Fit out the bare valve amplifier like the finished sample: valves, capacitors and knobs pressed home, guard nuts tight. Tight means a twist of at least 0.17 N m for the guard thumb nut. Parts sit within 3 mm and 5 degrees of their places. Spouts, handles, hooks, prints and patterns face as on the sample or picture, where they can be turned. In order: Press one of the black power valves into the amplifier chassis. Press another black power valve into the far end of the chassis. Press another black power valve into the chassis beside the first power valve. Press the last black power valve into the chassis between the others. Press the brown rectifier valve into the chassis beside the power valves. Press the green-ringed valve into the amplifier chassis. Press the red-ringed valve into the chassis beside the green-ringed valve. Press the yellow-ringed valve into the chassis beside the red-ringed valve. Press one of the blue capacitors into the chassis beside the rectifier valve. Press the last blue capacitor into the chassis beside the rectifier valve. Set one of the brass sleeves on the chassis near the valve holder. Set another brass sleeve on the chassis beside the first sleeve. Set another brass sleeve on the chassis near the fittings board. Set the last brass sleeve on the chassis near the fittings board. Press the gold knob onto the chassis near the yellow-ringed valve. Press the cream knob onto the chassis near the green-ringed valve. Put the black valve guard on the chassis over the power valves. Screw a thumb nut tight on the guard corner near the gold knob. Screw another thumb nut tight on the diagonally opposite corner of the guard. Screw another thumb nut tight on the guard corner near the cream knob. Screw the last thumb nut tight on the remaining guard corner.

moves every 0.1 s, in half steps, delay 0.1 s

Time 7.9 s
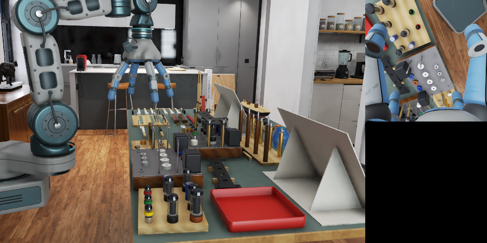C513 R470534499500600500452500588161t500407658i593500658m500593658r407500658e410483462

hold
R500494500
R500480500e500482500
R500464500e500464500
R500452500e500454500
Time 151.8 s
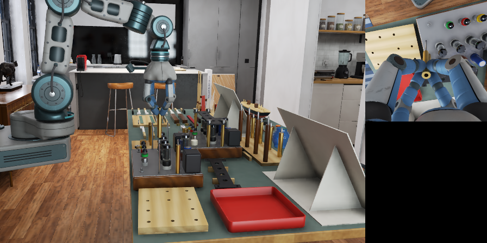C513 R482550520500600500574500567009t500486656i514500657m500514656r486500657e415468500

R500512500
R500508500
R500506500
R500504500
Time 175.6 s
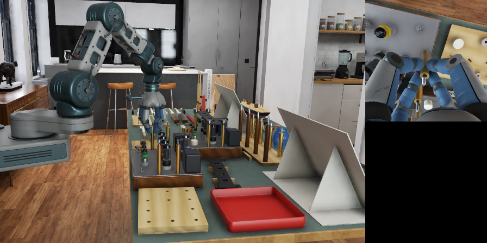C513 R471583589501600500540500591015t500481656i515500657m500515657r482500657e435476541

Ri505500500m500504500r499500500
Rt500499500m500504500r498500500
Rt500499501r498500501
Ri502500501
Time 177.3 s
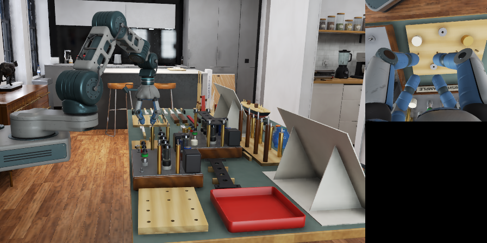C513 R462580619500600499566501575041t500470657i530500658m500530657r470500658e435481560

R474554590502526499500
R474556590502526500500
R477558587502524500500
R482554568502518499500
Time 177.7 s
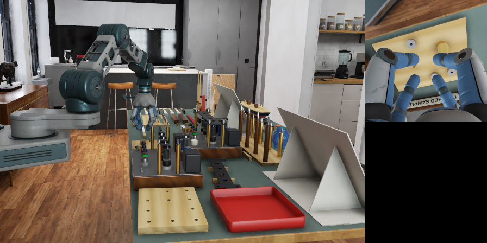C513 R457592639500600499579501561041t500470657i530500658m500530657r470500658e435490578

R487546546502512499500
R495526521
hold
hold
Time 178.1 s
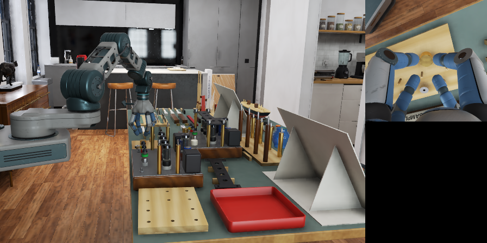C513 R454600647500600499584500555041t500470657i530500658m500530657r470500658e434498589

R498498500500500500500
R500500500
hold
hold
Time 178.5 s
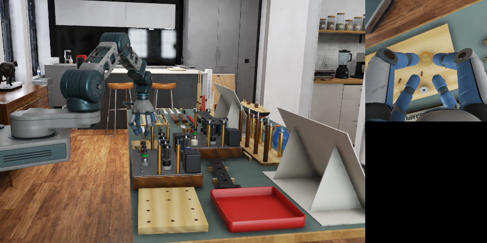C513 R454600647500600500584500555041t500470657i530500658m500530657r470500658e434498589

hold
R500524500
R500548500
R500554500
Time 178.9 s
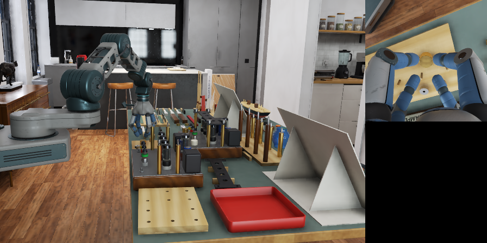C513 R455603647500600500584500555041t500470657i530500658m500530657r470500658e434498589

R500544500e504526509
R498524500e502520500
R500508498e500504498
Re500498498
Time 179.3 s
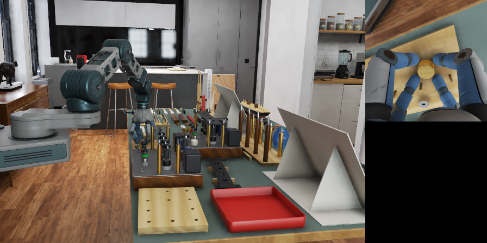C513 R454611647500600500584500555041t500470657i530500658m500530657r470500658e435504591

R500500500
hold
Rt500505500i494500500m500496500r505500500
hold
